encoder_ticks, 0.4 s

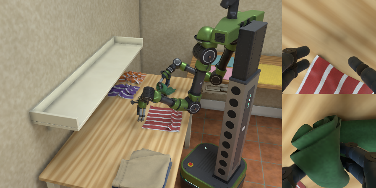R joints -19 8 101 51 -71 124, 522 60 57, 10 36 -93, -24 -89 -38, 11, tips 0 -15 144, 12 14 145, -12 13 145. L joints 57 3 118 43 -106 99, 373 529 86, 14 18 -97, 80 -61 0, 60, tips 0 39 145, 12 -38 146, -12 -38 146. Torso joints 588. Base. Camera -659 1669 1182, 57 -64 -51, -76 -65 -2
1835,2134,3198,2625,1237,3458,11,0,-15,144,12,14,145,-12,13,145,2693,2084,3394,2539,843,3179,60,0,39,145,12,-38,146,-12,-38,146,588,0,0,2048

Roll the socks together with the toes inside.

1908,2072,3179,2888,1303,3269,0,0,-7,141,12,8,144,-12,9,144,2693,2084,3394,2539,843,3179,60,0,40,145,12,-38,146,-12,-38,146,588,0,0,2048
